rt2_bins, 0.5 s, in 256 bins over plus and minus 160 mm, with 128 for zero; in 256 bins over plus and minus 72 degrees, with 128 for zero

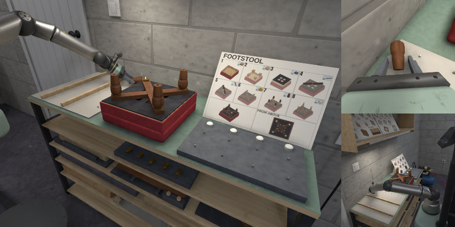R 776 -114 29, 46 -63 -62, -81 -59 0, 54. Base. Camera -89 -864 457, 75 42 -51, 49 -87 2

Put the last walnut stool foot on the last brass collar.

0 128 128 127 129 129 128 220 128 128 128
